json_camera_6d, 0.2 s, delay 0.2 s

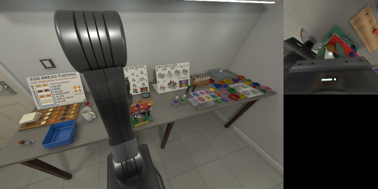R -107 114 693, 0 77 64, 38 -59 71, 36. Base. Camera 685, 0 -76 -65
{"arm": {"position": [-0.107, 0.114, 0.693], "rotation": [-0.925, -0.242, 0.294, 0.381, -0.593, 0.709], "gripper": 0.036}, "base": [0.000, 0.000, 0.000]}

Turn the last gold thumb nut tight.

{"arm": {"position": [-0.106, 0.115, 0.692], "rotation": [-0.878, 0.308, -0.367, -0.479, -0.561, 0.675], "gripper": 0.036}, "base": [0.000, 0.000, 0.000]}
